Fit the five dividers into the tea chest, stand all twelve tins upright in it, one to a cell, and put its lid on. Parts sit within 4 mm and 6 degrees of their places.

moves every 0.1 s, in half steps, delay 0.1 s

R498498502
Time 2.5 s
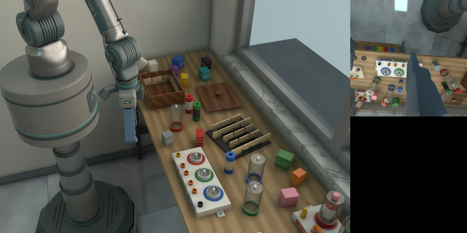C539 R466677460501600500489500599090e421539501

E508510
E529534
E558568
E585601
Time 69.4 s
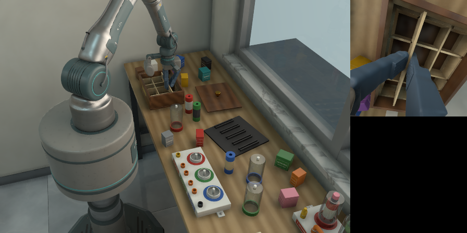C539 R489739607499600498405498469003e465593565

hold
hold
R500498500
R500500500
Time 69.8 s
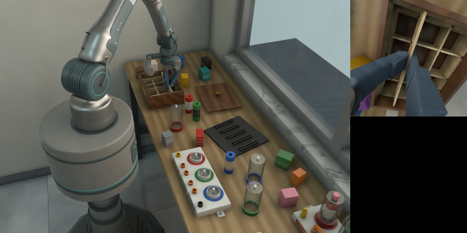C539 R489738608498600499405498469003e465593565

R500500500502498501500
hold
R498500499
R496502499
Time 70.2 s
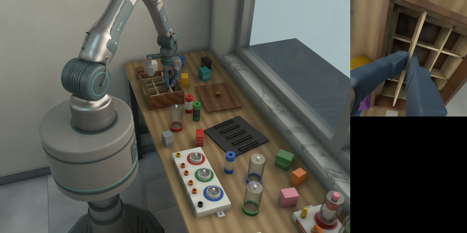C539 R489739608498600499405498468003e465593565

hold
hold
hold
R498500499
R498504499
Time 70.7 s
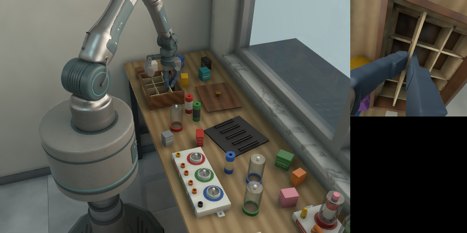C539 R489739608498600500405498468003e465594565

R498508499
R498510499
R498506499498500499500
R498504499496502499500
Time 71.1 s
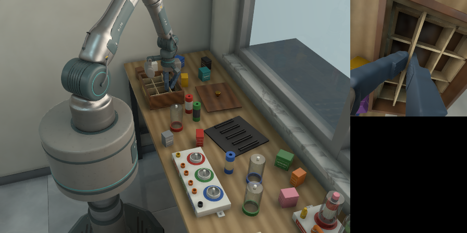C539 R489741608498600499405498468003e466595566

R498504499
R498510499
R498514499
R499514497502500501500
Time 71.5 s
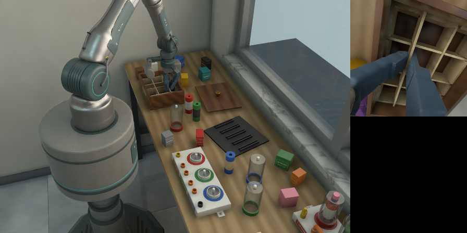C539 R489744608498600498405498469003e466597568

R499512497
R499508497502500501510
R498502499500500500504
hold
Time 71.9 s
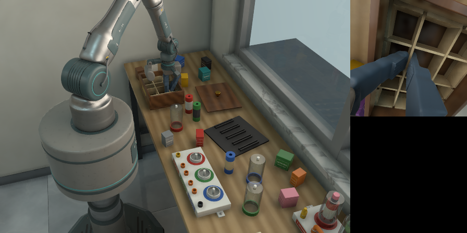C539 R489745608498600499405498469008e467598568

hold
R499498497
hold
hold
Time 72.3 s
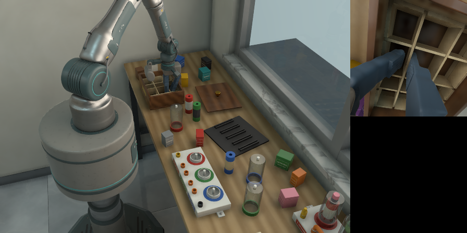C539 R489746608498600499405498469010e467598568

hold
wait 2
R499464497
R497426497
R496386499501500498500
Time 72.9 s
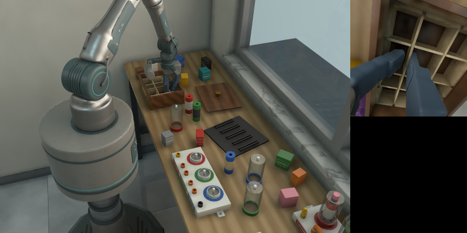C539 R489742608498600499405498469010e466597568

R499372496501500498540
R509366486501500496540
R522378465501500498540
R539416431499502497540
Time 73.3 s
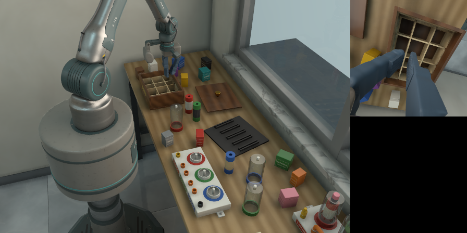C539 R491714605500600501405500469026e459578552

R559458401498502499535
R569488381
R572496378500502500500
R570498377500504500500
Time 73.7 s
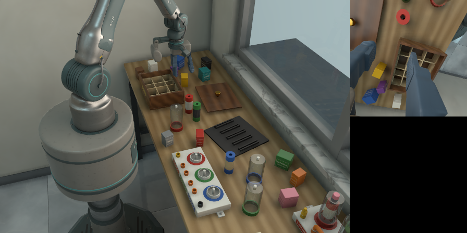C539 R502709587500600500405500470061e461572541

R569498379498504499500
R572500379498504499500
R573500380
R573500377498502499500
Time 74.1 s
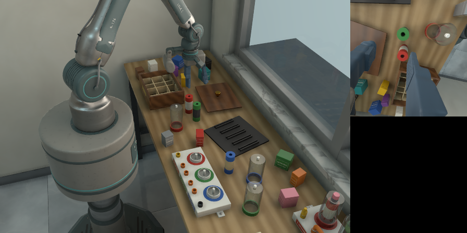C539 R518709560499600501404500472061e470570526

R570498376498502499500
R571498379498504499500
R571500378
R572500378497504497500
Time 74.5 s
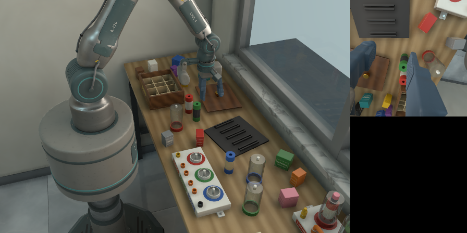C539 R533709536499600501403499474061e477570515

R573500378
R572500378498504500500
R573500378
R573500378
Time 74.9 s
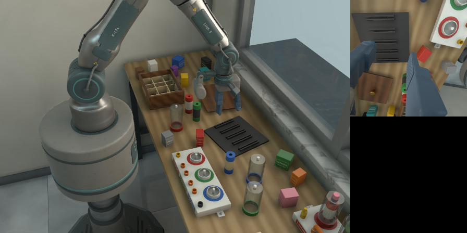C539 R545709515499600501403500476061e483572506

R574498380499502498500
R572500379499504498500
R573500379
R572500379498504500500
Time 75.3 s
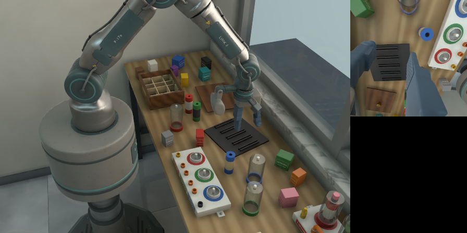C539 R562709488500600501402500478061e492579492

R573500381
R572500380498504500500
R571502382
R572504382
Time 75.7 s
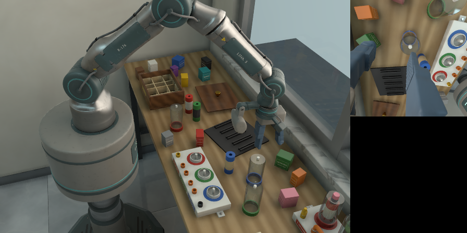C539 R575709467499600501402499480061e499587483

R571514385498502498500
R560546402498504498500
R545576423
R526586456
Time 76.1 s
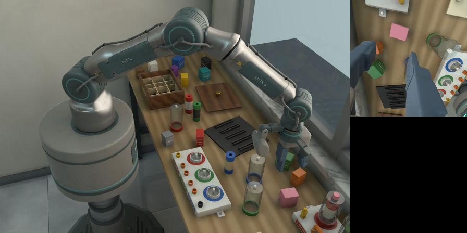C539 R588715445499600501402499482061e507601471

R511572482
R502542500
hold
hold
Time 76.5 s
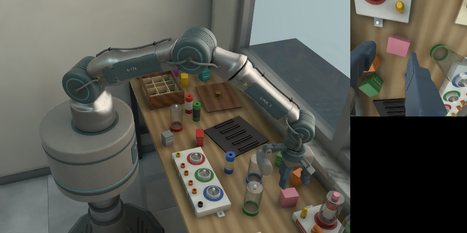C539 R591727441500600500402500482061e513613467

hold
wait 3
R497496506
hold
hold
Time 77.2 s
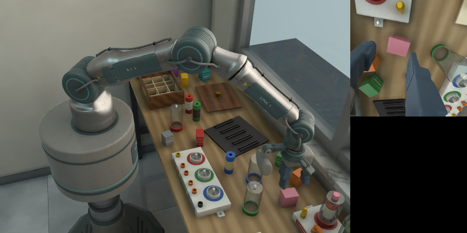C539 R591727441500600500402500482061e513613467

hold
R498516498
R497536495
R497552495
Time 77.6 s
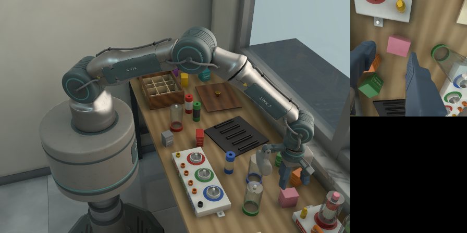C539 R591729441500600500402500482061e513614467

R500548498
R500540502498500500500
R502526502
R500514502
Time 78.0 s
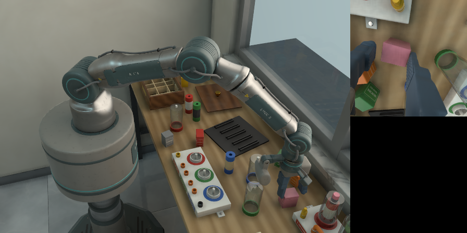C539 R591739440500600500402500482061e516621466

hold
hold
R498496502500500500460
R498496502500500500460
R498496502500500500460
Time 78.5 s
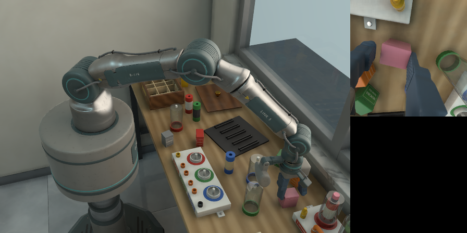C539 R591740440500600500402500482061e516622466

hold
R498496502500500500460
R498496502500500500490
R498498502500500500490
R498498502500500498490
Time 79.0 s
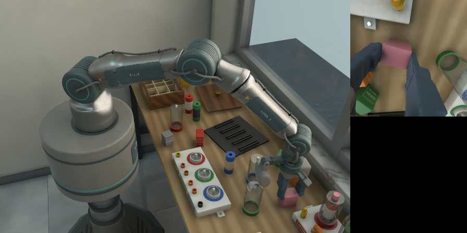C539 R591740440500600500402500482050e516622466

hold
hold
hold
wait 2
R498464502
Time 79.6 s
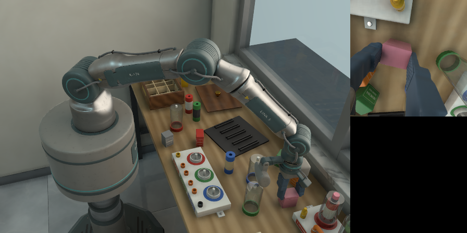C539 R591740440500600500402500482050e516622465

R498430502
R497394504
R493384507
R489380516
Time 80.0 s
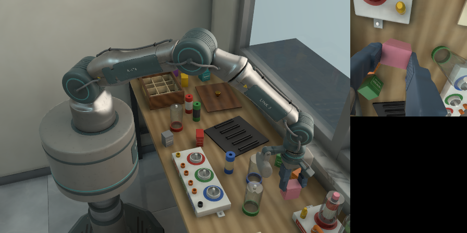C539 R591726440501600500402501482050e513614466

R479384529500498502500
R465400549
R452416565
R439442580500498500500
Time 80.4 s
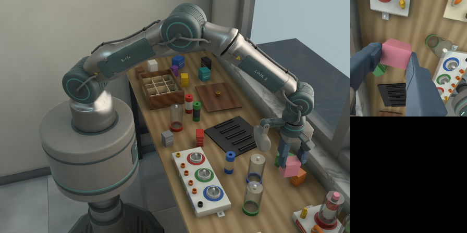C539 R585703449500600500402500481050e503594473

R432462591
R427482596502496502500
R429490596
R428496598
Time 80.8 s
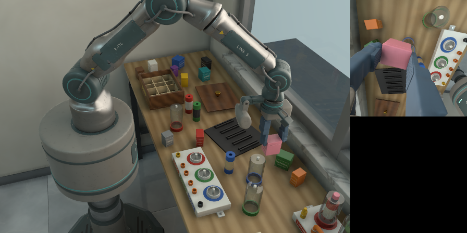C539 R573698465500600500402500479050e495583480

R427496597500498500500
R427498597500496500500
R427498597
R428498597502498500500
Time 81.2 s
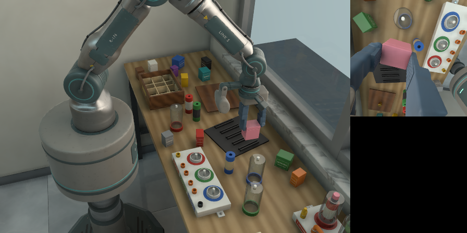C539 R557698487500600499403500478050e484573492

R427496596502498500500
R427496596502496500500
R429496596
R428498596
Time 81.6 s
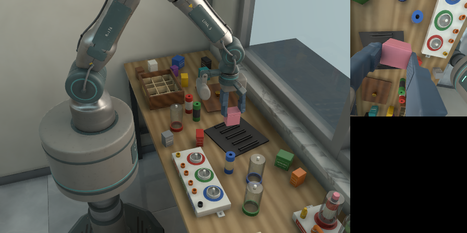C539 R544698504501600499403501476050e477568498

R429498596501498502500
R429498596502496500500
R429498596
R428496595502498500500
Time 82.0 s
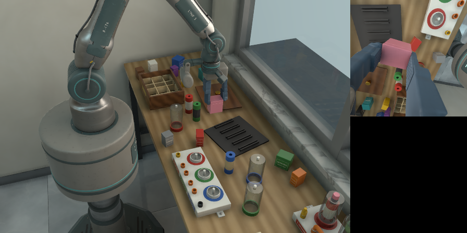C539 R530698524501600499403501474050e469564506

R430496595502498501500
R429498595502496501500
R429498597
R430498597
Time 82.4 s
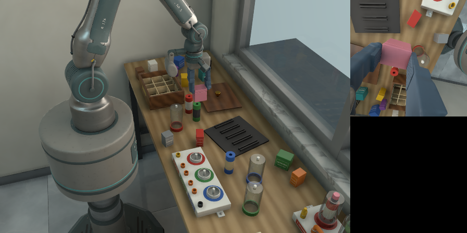C539 R516698543501600499404501472050e461562514

R429498596503498503500
R429498596503496503500
R429498596502496501500
R428498596
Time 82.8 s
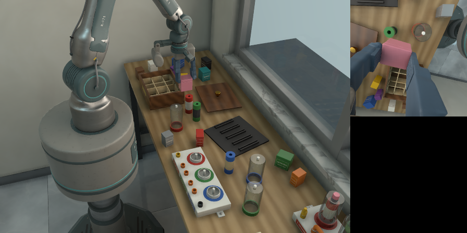C539 R502698562500600500404500471050e456562521

R429500596502498501500
R431510594
R435528589504498501500
R446558573502498501500
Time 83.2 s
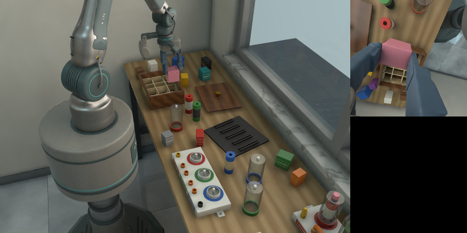C539 R486701583501600500405501469050e451564533

R462582553502498501500
R478586529
R492570512
R497538501
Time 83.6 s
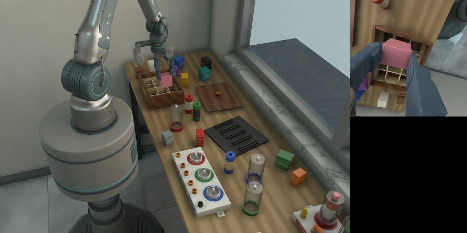C539 R481717591500600500405500468050e454573547

hold
hold
R498498499
hold
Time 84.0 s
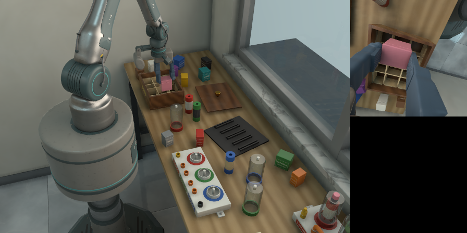C539 R481719591500600500405500469050e455573548

R498510499
R498528499501500503500
R498542499
R498546499
